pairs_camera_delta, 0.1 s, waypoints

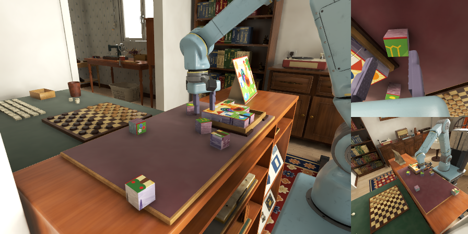R 72 -24 691, 5 97 25, -86 17 -49, 52. Base. Camera 309, 0 -94 -34

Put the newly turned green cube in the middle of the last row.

position x=-1 y=+8 z=+6 rotation rx=+5.2 ry=+7.3 rz=+5.5 | base forward=+0 left=+0 turn_left=+0.0
